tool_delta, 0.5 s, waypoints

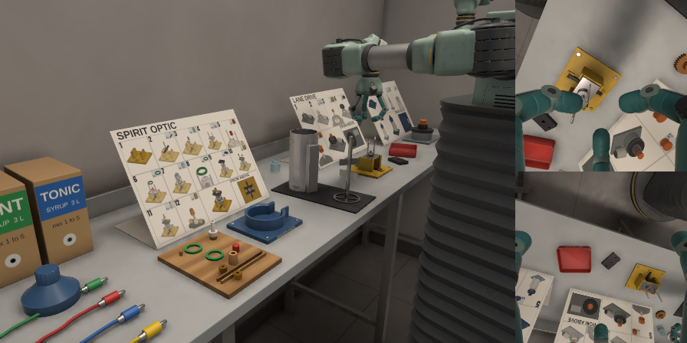R 739 86 1452, 0 100 0, -79 0 -61, 142, tips 0 -82 147, 71 41 147, -71 41 147. L 374 252 1310, -1 100 1, -92 0 -40, 39, tips 0 27 133, 24 -14 132, -24 -14 133. Base. Camera 458, 0 32 95, 100 1 0

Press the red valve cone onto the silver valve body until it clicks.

R500500500500500500500 L603687457500501482499t500500500i500500500m500500500 B500500500
